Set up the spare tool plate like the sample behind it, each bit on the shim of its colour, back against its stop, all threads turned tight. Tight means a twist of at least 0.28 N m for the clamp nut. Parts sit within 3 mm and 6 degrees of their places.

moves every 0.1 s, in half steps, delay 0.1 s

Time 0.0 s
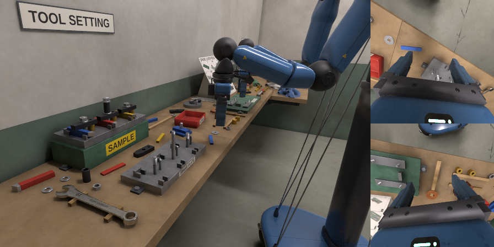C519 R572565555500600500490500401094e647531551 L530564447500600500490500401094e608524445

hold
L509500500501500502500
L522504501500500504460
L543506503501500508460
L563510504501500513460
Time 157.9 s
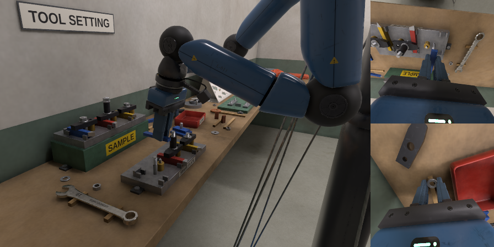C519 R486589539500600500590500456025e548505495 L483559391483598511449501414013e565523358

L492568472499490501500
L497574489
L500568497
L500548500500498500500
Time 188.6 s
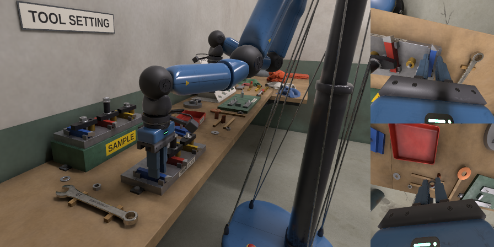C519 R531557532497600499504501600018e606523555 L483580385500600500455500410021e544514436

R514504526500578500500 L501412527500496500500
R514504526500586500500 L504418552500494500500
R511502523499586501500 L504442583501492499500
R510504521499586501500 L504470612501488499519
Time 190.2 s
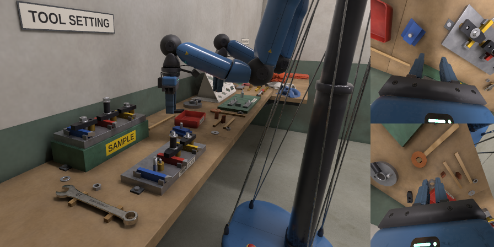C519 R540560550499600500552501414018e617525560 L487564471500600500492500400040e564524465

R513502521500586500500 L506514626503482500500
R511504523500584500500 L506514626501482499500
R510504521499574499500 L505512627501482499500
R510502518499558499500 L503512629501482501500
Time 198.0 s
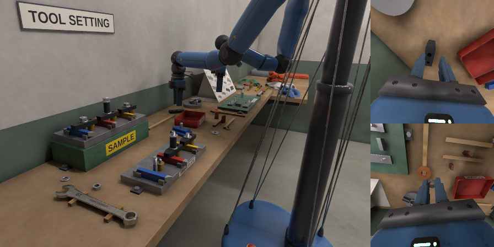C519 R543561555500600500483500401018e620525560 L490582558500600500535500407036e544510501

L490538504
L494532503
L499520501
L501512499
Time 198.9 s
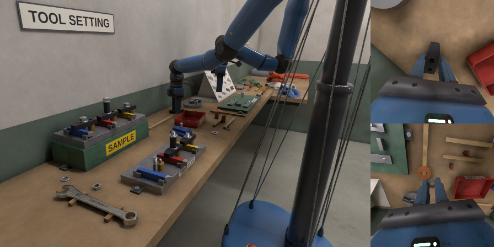C519 R543561555500600500483500401018e620525560 L489591559500600500535500406036e541507504

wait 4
L500500500500500500491
hold
hold
R507500513 L500488500
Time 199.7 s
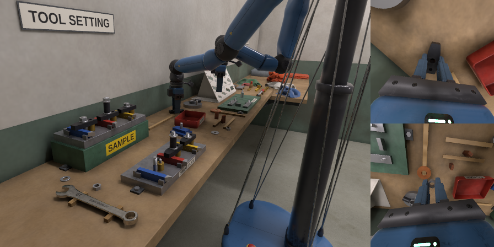C519 R543561555500600500483500401018e620525560 L488591559500600500535500406028e541507504

R514500528 L500474500
R527500552 L503464500501504501500
R536500571 L509458497500514500500
R538500570 L520452492500536500500
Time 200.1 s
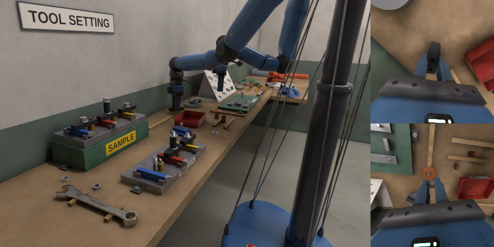C519 R546561562500600500483500401018e623525561 L488587559500600500534500406028e542508503

R532500561 L531450486500560500500
R524500544 L538462479500576500500
R514500526 L538472479500584500500
R506500511 L538482482500586500500
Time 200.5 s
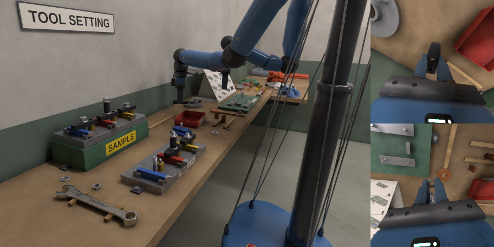C519 R553561575499600500483499401018e629525560 L494577556500600501494501400028e549514497

L537486483499586499500
L533490485497578500500
L528492486499570501500
L527492487500566500500
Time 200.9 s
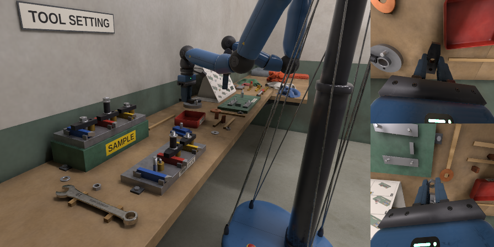C519 R554561576500600500483500401018e629525560 L502574552500600500436500423028e555518492

L527492487500568500500
L533492485500574500500
L537492483500582500500
L540492480500586500500
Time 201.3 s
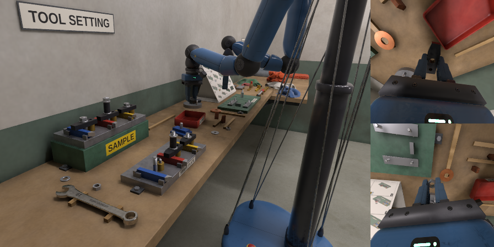C519 R554561576500600500483500401018e629525560 L509572549500600500406500467028e560520488

L540490480500582500500
L535490482500570500500
L530492485500554500500
L523496489500536500500
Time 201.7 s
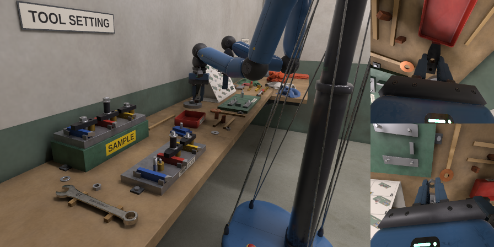C519 R554561576500600500483500401018e629525560 L517570545500600501403500526028e565523482

L514496494500522500500
L507498499499510499500
L503498500
L500498500500500500500
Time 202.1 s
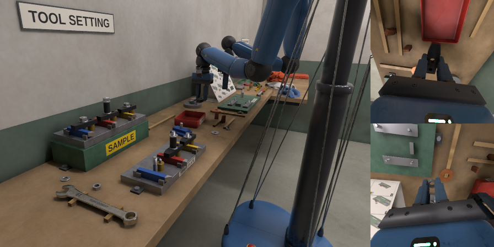C519 R554561576500600500483500401018e629525560 L520570543500600500410500544028e567523480

hold
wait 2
B500501500
B499505500
B499511500
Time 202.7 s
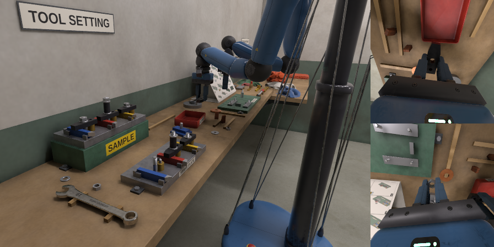C519 R554561576500600500483500401018e629525560 L520570543500600500410500544028e567523480

B498518500
B497524500
B496529500
B496534500
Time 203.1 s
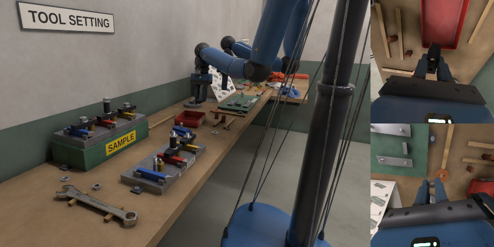C519 R551562570500600500483500401018e627525554 L518570537500600500410500544028e565523473

B495538500
B495543500
B494546501
B494549501
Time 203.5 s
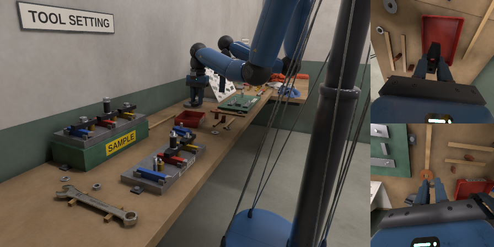C519 R546561554500600500483500401018e621525538 L513570521500600500410500544028e559523457

B493552500
B493555500
B493556500
B493557500
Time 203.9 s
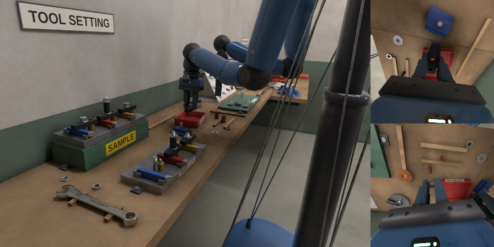C519 R538561532500600500483500401018e613525516 L505570499500600500410500544028e552523435

B493557500
B493557501
B493556501
B493555500
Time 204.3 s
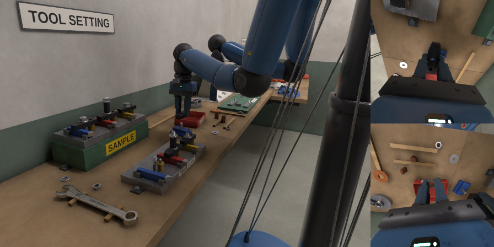C519 R530561507500600500483500401018e605525492 L496570475500600500410500544028e544523411

B494552500
B494550500
B494546500
B495542500
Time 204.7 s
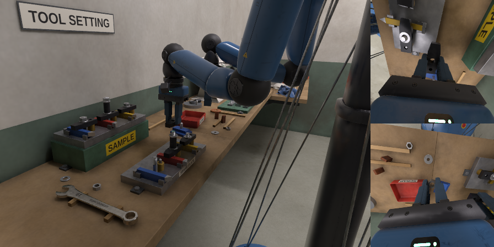C519 R522561485500600500483500401018e597525470 L489570452500600501410500544028e536523389

B496538501
B496534500
B496529500
B497523500
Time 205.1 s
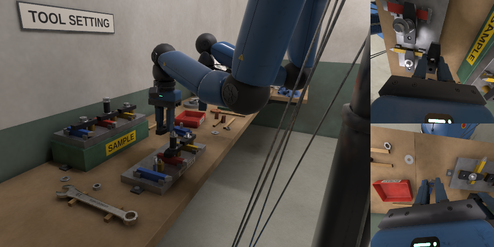C519 R516561469500600500484500401018e591525453 L483570436500600501410500544028e530523372

B498517500
B499512500
B499506500
hold
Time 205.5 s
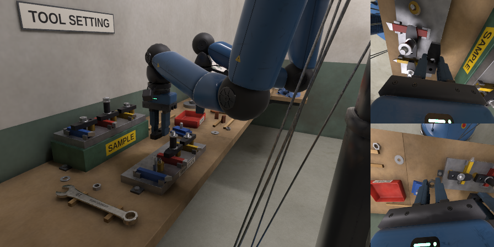C519 R513561460500600500484500401018e589525445 L480570428500600501410500544028e527523364

hold
hold
hold
L500498497
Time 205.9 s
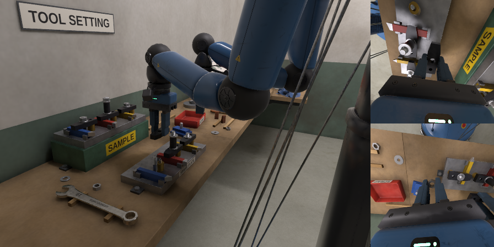C519 R514561461500600500484500401018e589525445 L480570428500600500410500544028e527523364

hold
hold
hold
hold
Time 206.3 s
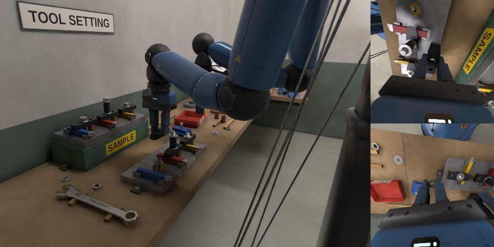C519 R513561460500600500484500401018e589525445 L480570427500600500410500544028e528523364

L496494493
L486488480
L474478462
L469472443
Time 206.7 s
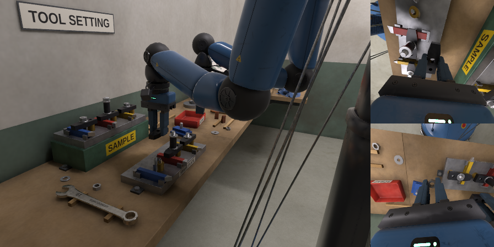C519 R513561461500600500484500401018e589525445 L479569426500600500410500544028e527523363

L484472421
L502480405
L519494405
L531506417
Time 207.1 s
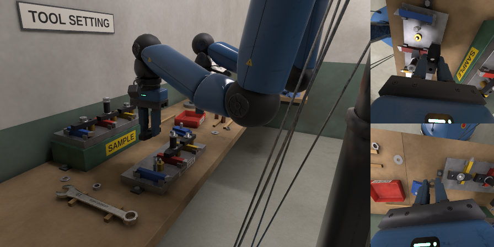C519 R513561461500600500484500401018e589525445 L475564410500600501410500544028e531525356

L527522439
L519532462
L509530483
L501522496
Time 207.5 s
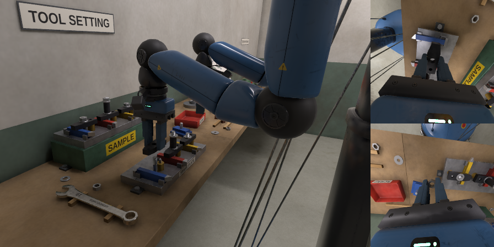C519 R514561460500600500484500401018e589525445 L480568396500600501410500544028e541525347

hold
hold
hold
hold
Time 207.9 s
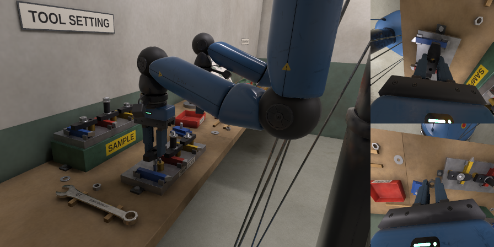C519 R513561461500600500484500401018e589525445 L480571395500600500410500544028e542525346

hold
hold
hold
L501502501500502500500
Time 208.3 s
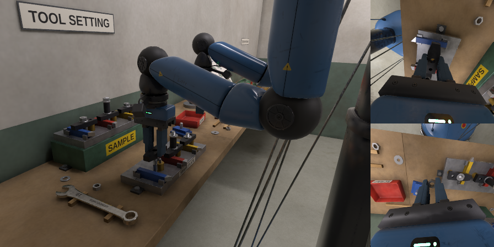C519 R513561461500600500484500401018e589525445 L480571395500600500410500544028e542525346

L501504501
L501506499
L501508499497500500500
L500510500
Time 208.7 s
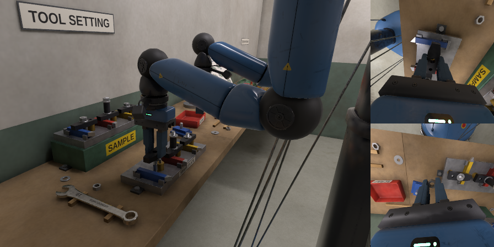C519 R513561461500600500484500401018e589525445 L481572395500600500410500544028e542525346

L500510500500500500500
L500510500
L500508500
L500508500
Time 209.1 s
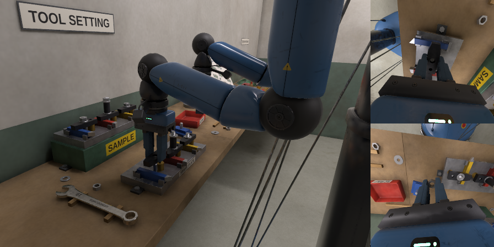C519 R513561461500600500484500401018e589525445 L481575395500600500410501544028e543525346

L501510499
L501510499
L500510500
L501510501
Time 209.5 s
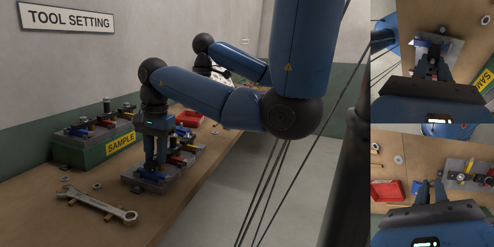C519 R513561461500600500484500401018e589525445 L481577395500600500410500544028e543525346

L501508501
L500508500
L500506500
L500502500
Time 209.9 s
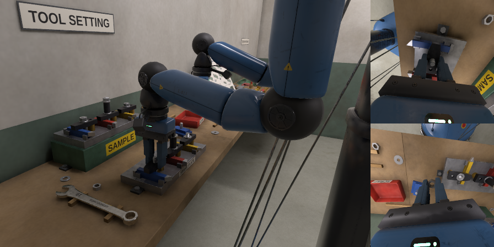C519 R513561460500600500484500401018e589525445 L481580395500600500410501545028e543525346

hold
hold
L500498500
hold
hold
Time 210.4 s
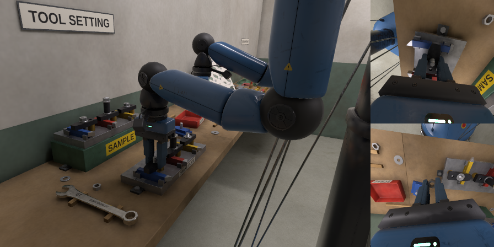C519 R513561461500600500484500401018e589525445 L481580395500600500410500544028e543525346

hold
L500500500500500500510
L500500500500500500508
hold
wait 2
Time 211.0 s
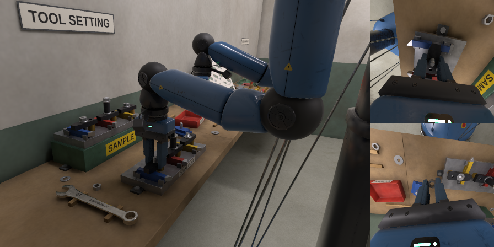C519 R513561461500600500484500401018e589525445 L481580395500600500410500545035e543525346

hold
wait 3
R496498493500490500500 L500488500
R492498486500476503500 L501472499
R486496474501456504500 L500448500500498500500
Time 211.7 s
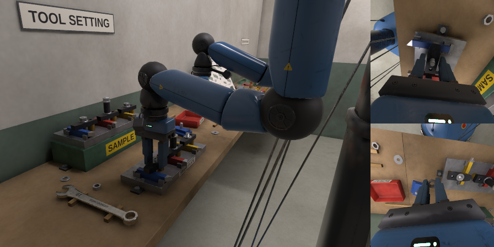C519 R513561460500600500486500401018e588525445 L481579395500600500410501545036e543525346

R482492464501438504500 L497432500500496500500
R481492460501424504500 L477440500500490500500
R479492459501416504500 L453458498500480500503
R478492460503414503500 L421484496500464500500
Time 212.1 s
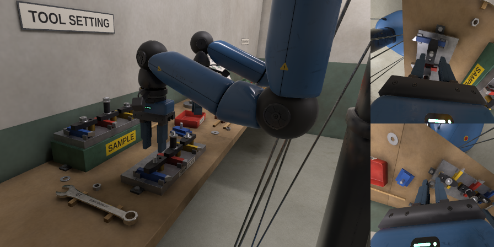C519 R510560453496600500530501405018e587525445 L479566395500600500409500541036e540525348

R479494462503414503500 L397506495500450500500
R482494464504414501500 L383518495500440500500
R482494467504414501500 L377520495500434500500
R483494469503418500500 L377522495500432500500
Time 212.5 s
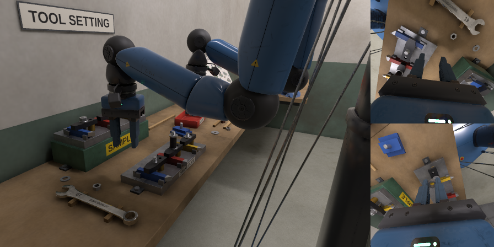C519 R505559445494600500582505443018e584525445 L458566394500600500400500507039e526524356

R486494469503424500500 L380522495499434501500
R488494470504426501500 L390522496500444503500
R486496472503426503500 L404526496500454503500
R486496469503422500500 L429536496500468503500
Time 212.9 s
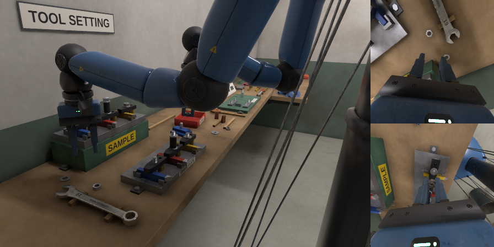C519 R502557438494600500600506499018e580525445 L432571393501600500408501460039e505518363

R485494467504418501500 L453542498501480501500
R483494466504414501500 L477536500501490501500
R483496463504414501500 L494524500
R482496462504414501500 L501514501
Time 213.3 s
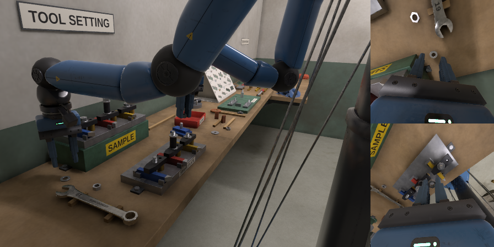C519 R498557431494600499581506558018e576525444 L420579393501600501417501445039e495512365

R483500460504414501500
R482502459504416499500
R482506462503424497500
R485514467501440496500
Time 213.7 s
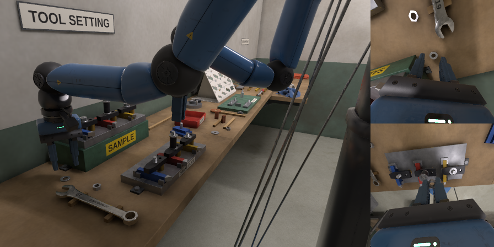C519 R494557422495600499530503595018e570524441 L421581393500600501417500445039e495512365

R490520476503458494500
R494518489503476494500
R500516497
hold
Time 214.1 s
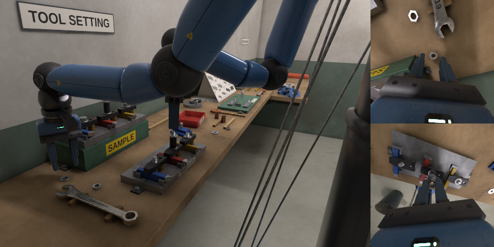C519 R491560417500600500496500600018e566523439 L421581393500600501417500445039e495512365

R503502500500500500500
hold
R500500500
hold
hold
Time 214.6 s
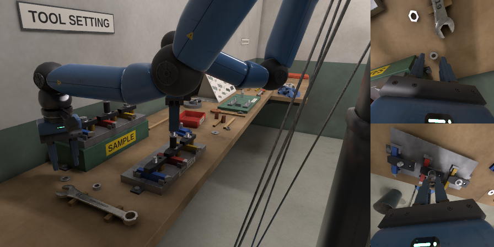C519 R492562417500600500495500600018e566523439 L421581393500600501417500445039e495512365

hold
R500502500
R500506500
R500508500
R500510500
